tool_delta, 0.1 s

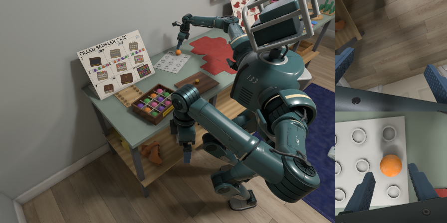R 57 759 1443, -26 96 12, 33 -2 94, 53. L 34 574 412, 0 100 0, 8 0 -100, 110. Base. Camera 842, -3 71 70, 100 4 0

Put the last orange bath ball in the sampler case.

R500500510501500500500 B500500500
